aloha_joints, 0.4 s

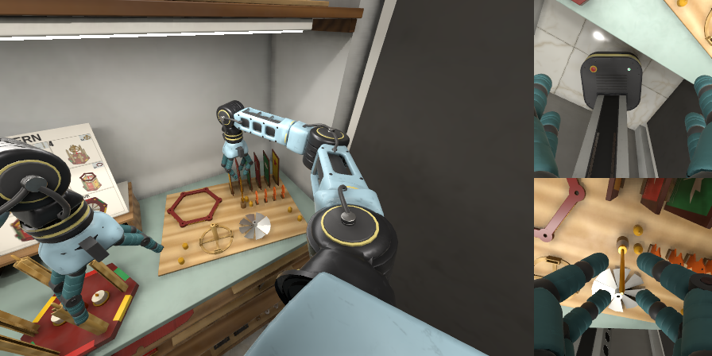R joints 76 73 -71 74 -96 94 -63, 481 -520 987, 0 0 -100, -45 -89 0, 22, tips 19 -19 131, 19 19 131, -19 19 131, -19 -19 131. L joints 100 2 -82 84 -81 99 -6, 404 -80 1084, 0 0 -100, 0 -100 0, 112, tips 19 66 131, 19 -66 131, -19 -66 131, -19 66 131. Torso joints 717. Base. Head -60 39. Camera 97 -77 1428, 39 -67 -63, -86 -50 0
[1.738, 0.032, -1.436, 1.469, -1.418, 1.725, -0.110, 1.00, 0.019, 0.066, 0.131, 0.019, -0.066, 0.131, -0.019, -0.066, 0.131, -0.019, 0.066, 0.131, 1.325, 1.274, -1.233, 1.290, -1.668, 1.644, -1.103, 0.20, 0.019, -0.019, 0.131, 0.019, 0.019, 0.131, -0.019, 0.019, 0.131, -0.019, -0.019, 0.131, 0.717, 0.000, 0.000, 0.000, -1.044, 0.684]

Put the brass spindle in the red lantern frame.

[1.738, 0.032, -1.436, 1.470, -1.418, 1.725, -0.110, 1.00, 0.019, 0.066, 0.131, 0.019, -0.066, 0.131, -0.019, -0.066, 0.131, -0.019, 0.066, 0.131, 1.280, 1.273, -1.247, 1.290, -1.664, 1.585, -1.095, 0.20, 0.019, -0.019, 0.131, 0.019, 0.019, 0.132, -0.019, 0.019, 0.131, -0.019, -0.019, 0.132, 0.717, 0.000, 0.000, 0.000, -1.041, 0.685]
